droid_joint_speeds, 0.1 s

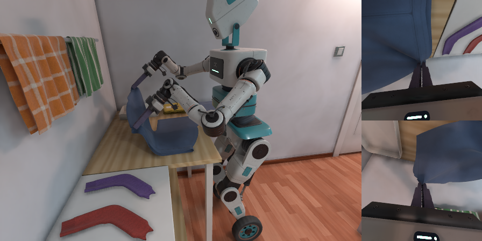R joints 64 46 -46 114 42 -88 47, 608 -232 1062, 77 2 -64, -3 100 0, 4. L joints 56 28 -59 110 20 -93 63, 599 130 946, 74 6 -68, -7 100 1, 4. Torso joints 346. Base. Camera 513 994 1322, -14 -91 -40, -98 18 -6

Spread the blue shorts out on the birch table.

[-0.01, 0.07, 0.05, 0.21, 0.06, -0.13, 0.09, 1.00, -0.04, 0.06, 0.02, 0.15, -0.01, -0.01, 0.03, 1.00, 0.000, 0.000, 0.000, 0.00]
